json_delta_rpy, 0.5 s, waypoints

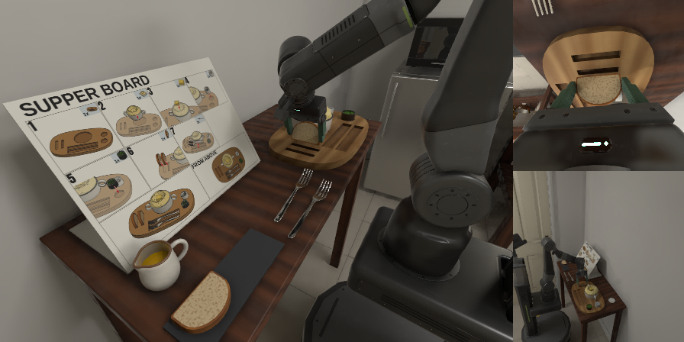R 399 -77 67, 2 -40 -92, 100 4 0, 85. Base. Camera 122 530 365, 50 -67 -54, -81 -59 -2

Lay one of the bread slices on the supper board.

{"arm": {"position": {"x": -0.5, "y": 0.1, "z": -7.3}, "rotation": {"roll": 0.0, "pitch": -0.1, "yaw": 0.1}, "grip": 0.72}, "base": {"forward": 0.0, "left": -0.8, "turn_left": 0.0}}
